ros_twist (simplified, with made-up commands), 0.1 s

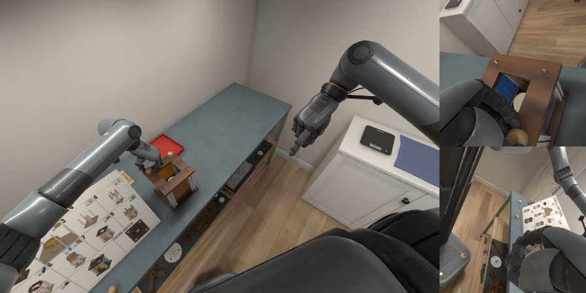R 369 -394 406, -2 -3 -100, -17 98 -3, 0, tips 35 77 94, 30 110 121, 6 40 65, -13 37 60. L 592 102 201, 4 31 -95, 10 94 32, 18, tips 16 -30 123, 25 -64 124, 6 -65 124, -13 -40 59. Base. Camera 123 -28 800, 61 -23 -76, -35 -94 0

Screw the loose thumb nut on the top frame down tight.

right_twist: {linear: {x: 0.000, y: 0.000, z: 0.000}, angular: {x: 0.00, y: 0.00, z: 0.00}}
right_gripper: {position: 0.000}
right_thumb: {thumb_x: 0.000, thumb_y: 0.000, thumb_z: 0.000}
right_index: {index_x: 0.000, index_y: 0.000, index_z: 0.000}
right_middle: {middle_x: 0.000, middle_y: 0.000, middle_z: 0.000}
right_ring: {ring_x: 0.000, ring_y: 0.000, ring_z: 0.000}
left_twist: {linear: {x: 0.005, y: -0.007, z: -0.001}, angular: {x: -0.04, y: -0.06, z: -2.20}}
left_gripper: {position: 0.003}
left_thumb: {thumb_x: 0.000, thumb_y: 0.000, thumb_z: 0.000}
left_index: {index_x: 0.000, index_y: 0.000, index_z: 0.000}
left_middle: {middle_x: 0.000, middle_y: 0.000, middle_z: 0.000}
left_ring: {ring_x: 0.000, ring_y: 0.000, ring_z: 0.000}
cmd_vel: {linear: {x: 0.000, y: 0.000}, angular: {z: 0.00}}
